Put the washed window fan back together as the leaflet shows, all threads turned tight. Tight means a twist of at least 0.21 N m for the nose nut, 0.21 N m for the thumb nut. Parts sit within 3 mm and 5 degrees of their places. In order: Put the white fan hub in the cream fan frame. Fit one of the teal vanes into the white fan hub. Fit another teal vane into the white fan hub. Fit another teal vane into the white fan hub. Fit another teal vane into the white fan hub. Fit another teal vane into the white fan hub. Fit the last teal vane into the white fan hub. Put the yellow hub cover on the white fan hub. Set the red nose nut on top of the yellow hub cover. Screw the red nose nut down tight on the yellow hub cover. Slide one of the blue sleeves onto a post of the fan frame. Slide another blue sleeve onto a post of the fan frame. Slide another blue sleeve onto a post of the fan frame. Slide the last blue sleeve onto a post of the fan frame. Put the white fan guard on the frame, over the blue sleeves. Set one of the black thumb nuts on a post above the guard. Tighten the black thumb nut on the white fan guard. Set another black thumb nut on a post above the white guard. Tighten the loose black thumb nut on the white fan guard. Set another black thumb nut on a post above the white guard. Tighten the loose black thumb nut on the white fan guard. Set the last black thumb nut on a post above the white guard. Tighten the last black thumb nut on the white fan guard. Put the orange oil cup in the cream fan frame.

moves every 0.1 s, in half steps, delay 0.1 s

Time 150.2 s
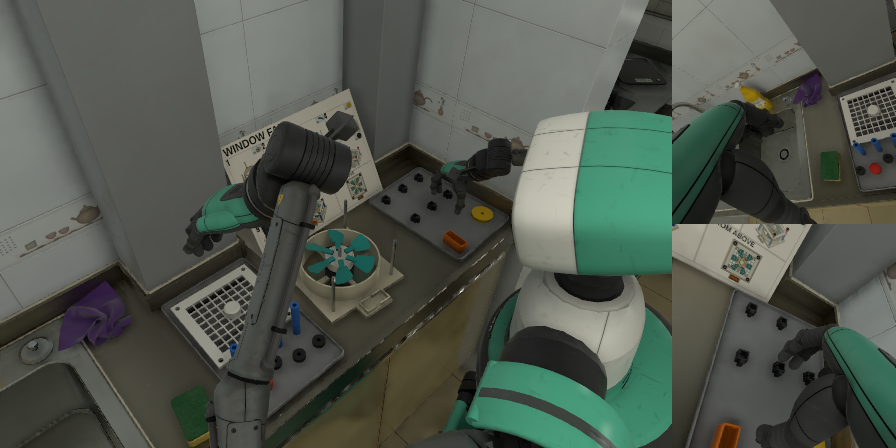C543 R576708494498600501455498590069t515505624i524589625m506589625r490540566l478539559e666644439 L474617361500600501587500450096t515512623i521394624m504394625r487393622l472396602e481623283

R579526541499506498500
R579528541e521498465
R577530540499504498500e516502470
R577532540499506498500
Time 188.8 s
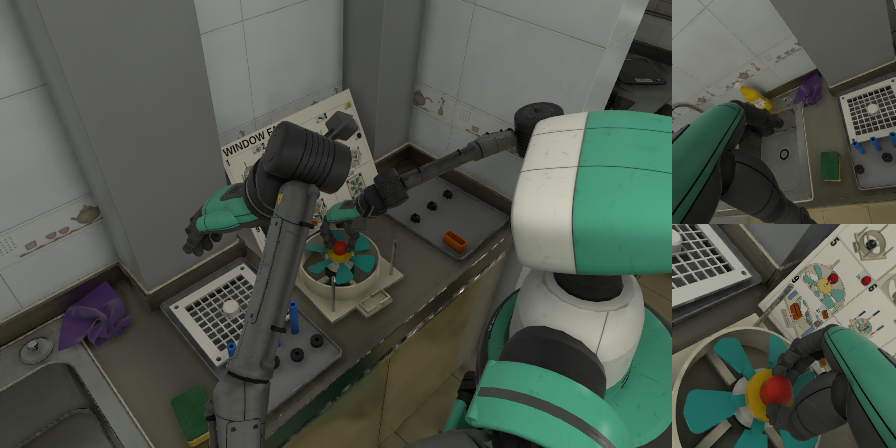C543 R504711457500600499424501565024t513527624i524567625m506567625r490541557l478541551e599646471 L474618361500600501587500450096t515512623i521394624m504394625r487393622l472396602e481623283

R498500501501612498500
R499500502501612496500e400522474
R500500500501588496500t502508498i500497499m500497499
R500500500501546498500t500501500i500501500m500501500l500499501
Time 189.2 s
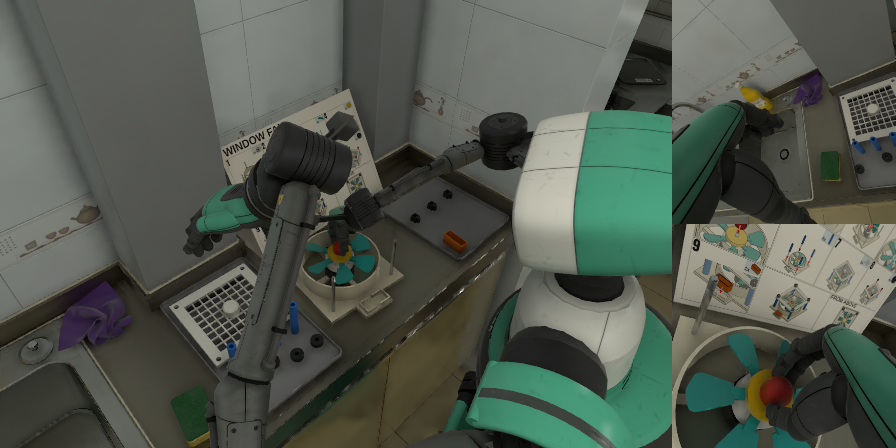C543 R504711457499600500493500600024t513526624i524566625m506566625r490542556l478542551e581650467 L474618361500600501587500450096t515512623i521394624m504394625r487393622l472396602e481623283

R500500500499514498500t500499500
Rt501499500i500502500m500502500
R500500500499478498500t501499500i500503500m500502500r500499500
R500500500499434498500t501498500i500503500m500503500
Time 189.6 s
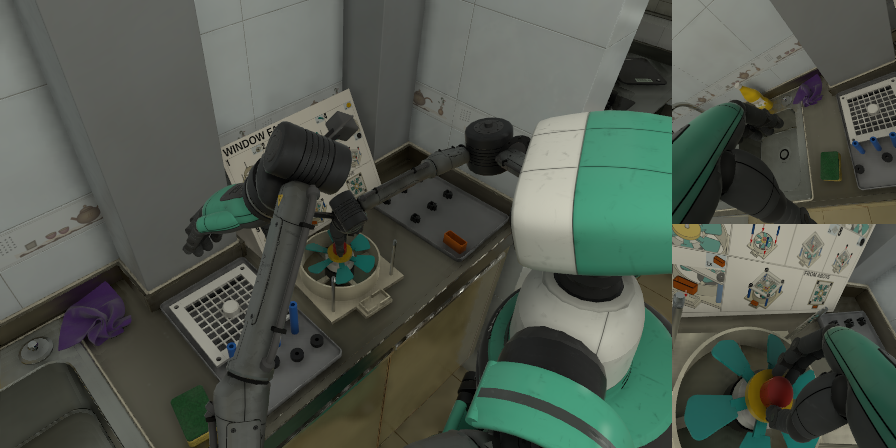C543 R504711457499600500505500600028t513524624i524567625m506568625r490542556l478541551e580650467 L474617361500600501587500450096t515512623i521394624m504394625r487393622l472396602e481623283

R502498499500402500500t500497500m500503500e581476526
R504498499501390502500m500502500
R504498499501390502500r500500501
R504498499501390502500t501500500i500501500r500498503l501499504
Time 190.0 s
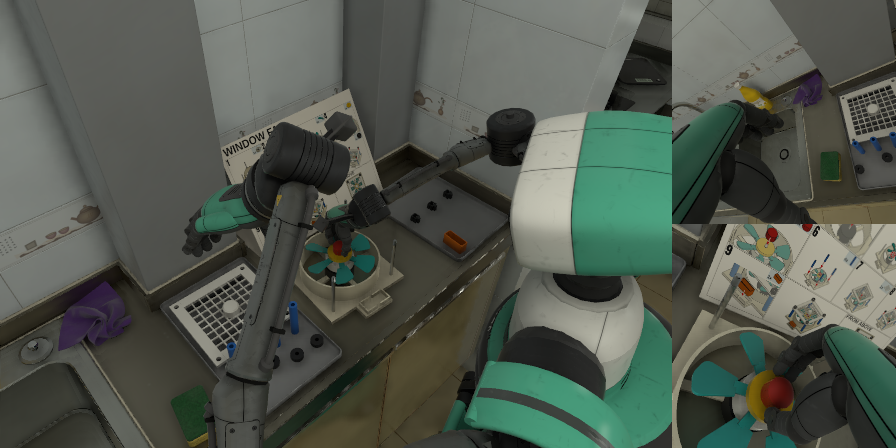C543 R504711457500600500447500585033t513522624i524570625m506571625r490541556l478541552e594646471 L474618361500600501587500450096t515512623i521394624m504394625r487393622l472396602e481623283

R502498499501396502500r500499505l501499503e564474504
R500498500501406502500l501498503
R501498502498416501500t501500500r500500503l501499504
R501500504498420501500r500500502
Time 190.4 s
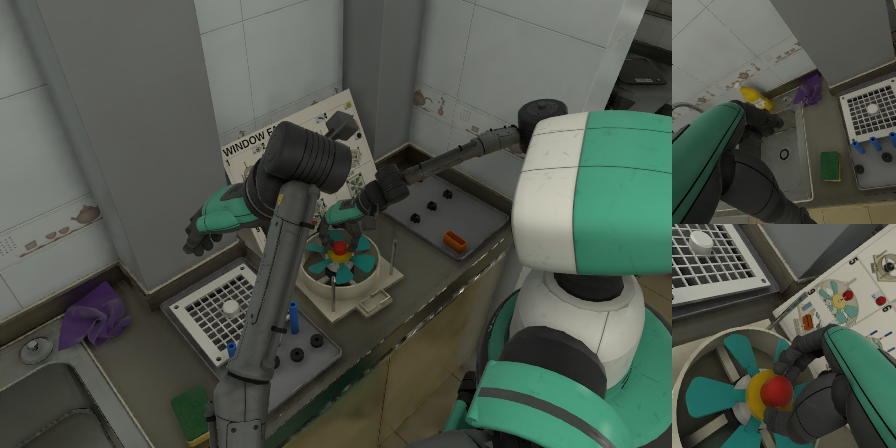C543 R504711457501600501402501518034t514522624i524571625m506571625r490540561l479539555e608642472 L474618361500600501587500450096t515512623i521394624m504394625r487393622l472396602e481623283

R499498504499422502500r500500502
R499498502499424502500r500500502l500500502
R499500502501422502500r500500502
R498500501501416502500r500500502
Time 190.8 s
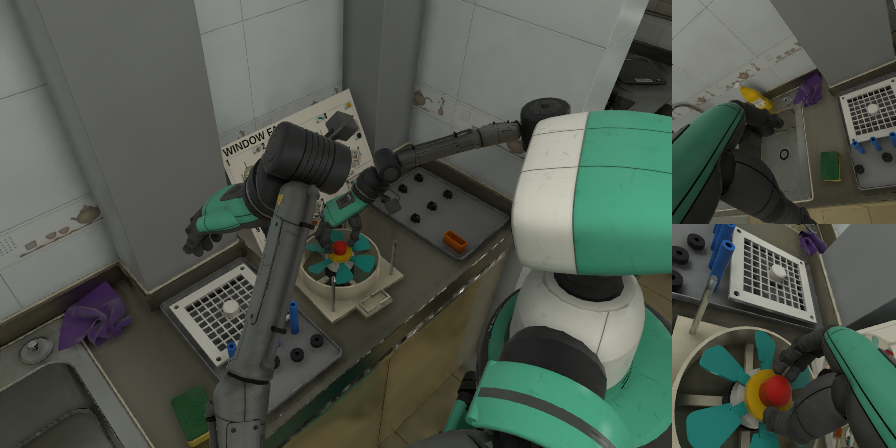C543 R504711457501600500407501463034t515522624i524571625m506571625r490540564l479539559e606643472 L474618361500600501587500450096t515512623i521394624m504394625r487393622l472396602e481623283

R500500500500408500500t500505500i500496500m500495500e444532494
R500500500500398500500
R499500498498412501500t500505500i500496500m500495500
R499498498499452502500t500504500i500501500m500501500
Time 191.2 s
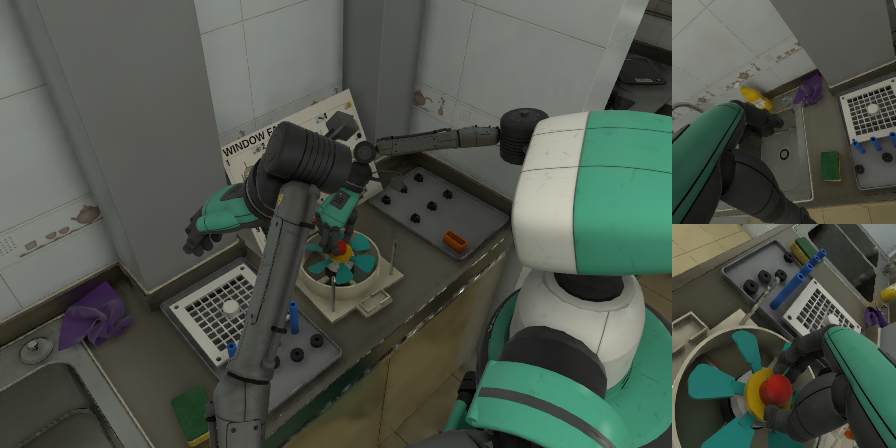C543 R504711457501600500444501417028t515525624i524569625m506568625r490540565l479539559e596648471 L474617361500600501587500450096t515512623i521394624m504394625r487393622l472396602e481623283

Rt500503499i500499500m500499500
R502500499502500499500t500509498i499497500m500497499r500501499l500501498
R500500500501522498500t500513497i499493499m500493498r500500497l501500497
R500500500499564498500t500514496m500493497l501501497e553486511
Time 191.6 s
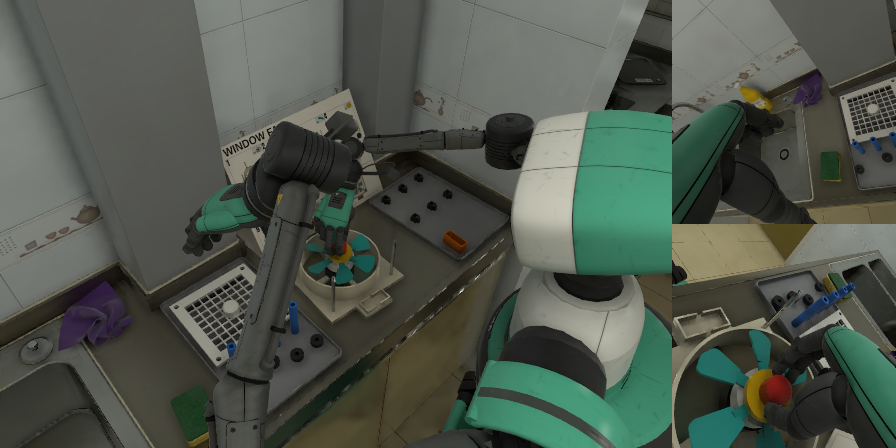C543 R504711457500600500461500408026t515526624i524568625m506567625r490540565l478539558e592649470 L474617361500600501587500450096t515512623i521394624m504394625r487393622l472396602e481623283

R500498500500592500500t501515496i499493498m500492497r500500497l501501497
R502498499501594502500m500493498r500500497
R500498500500590500500r500500497l500500498
R499498498500584500500r500500497l500500498
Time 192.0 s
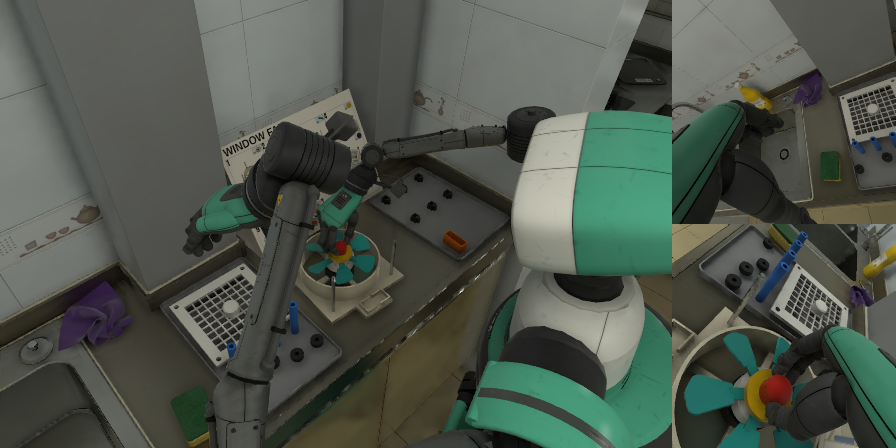C543 R504711457500600500420501441024t514527624i524567625m506567625r490540561l479540555e603646472 L474618361500600501587500450096t515512623i521394624m504394625r487393622l472396602e481623283

R499498498498580501500
R499498498498578501500r500501498l500501498
R499498498499580498500
R499498498499584498500
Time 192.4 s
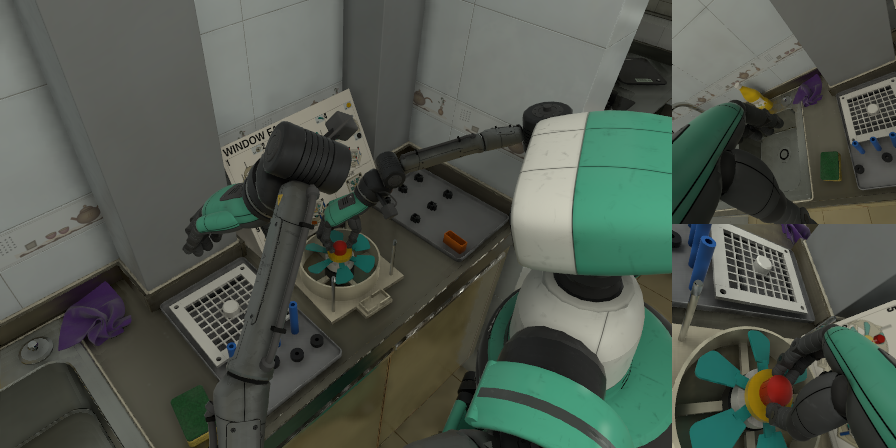C543 R504711457500600500400500503024t513527624i524566625m506567625r490540558l479541553e609644472 L474618361500600501587500450096t515512623i521394624m504394625r487393622l472396602e481623283

R499498498499592498500t504514496m500492497r499501498l500501499
R498498501499600498500
R498500501501608498500e425518495
R498498501501612498500r500502499
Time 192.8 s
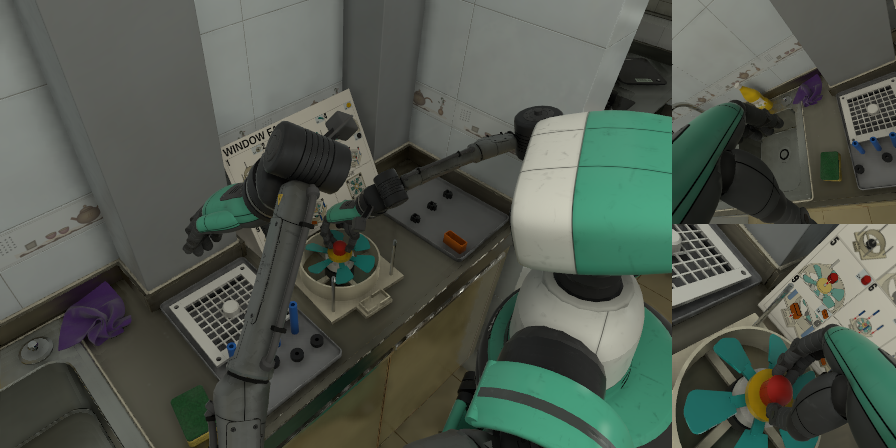C543 R504711457500600499424501566024t514527624i524566625m506566625r490541556l478542551e600648471 L474618361500600501587500450096t515512623i521394624m504394625r487393622l472396602e481623283

R498498501501612498500
R498500501501610498500e402524473
R498500501501586496500
R500498500501546496500
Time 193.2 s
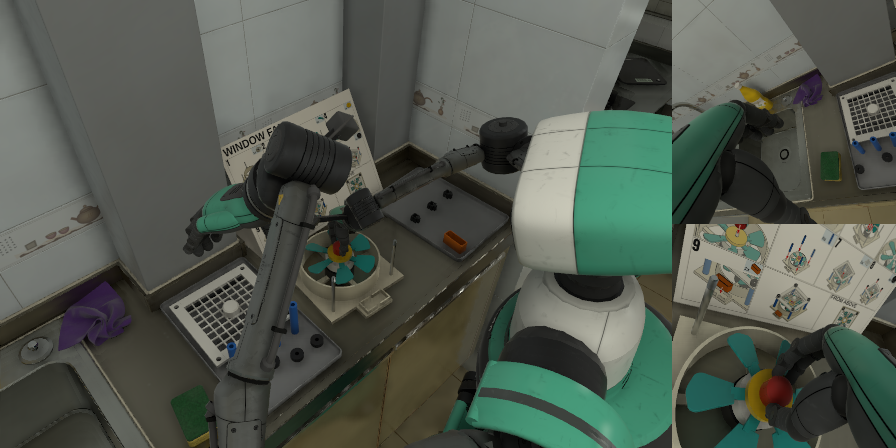C543 R504711457499600500493500600024t514527624i524566625m506566625r490543556l478542551e582652467 L474617361500600501587500450096t515512623i521394624m504394625r487393622l472396602e481623283

hold
R500498500499502498500t505516496i499495499
hold
Rt502508498i500497499m500497499
